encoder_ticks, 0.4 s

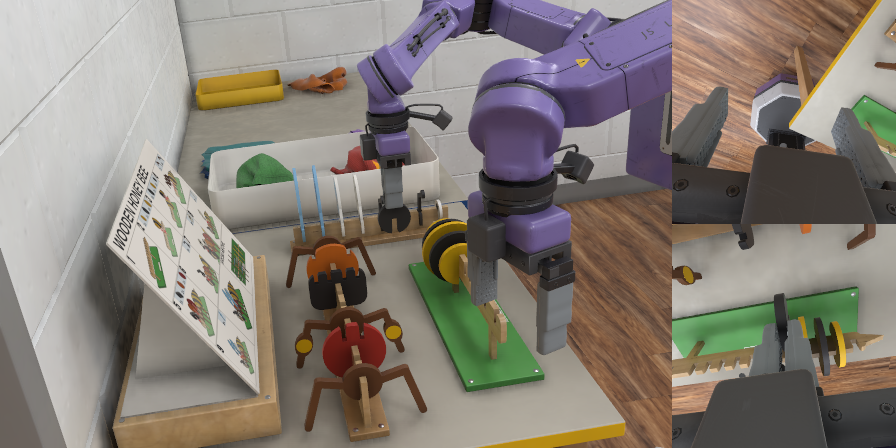R joints 140 67 38 111 -47 -94 82, 462 -341 212, 1 0 -100, -32 -95 0, 8. L joints 136 6 26 72 1 -84 48, 590 140 288, 0 0 -100, 0 -100 0, 94. Torso joints 715. Base. Camera 982 625 688, -36 -83 -42, -90 43 -10
3640,2809,2476,3316,1513,974,2975,8,3600,2113,2345,2863,2063,1094,2596,94,715,0,0,2048

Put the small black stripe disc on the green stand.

3719,3203,2522,3522,1519,589,3145,0,3601,2113,2345,2862,2063,1093,2596,94,713,0,0,2048
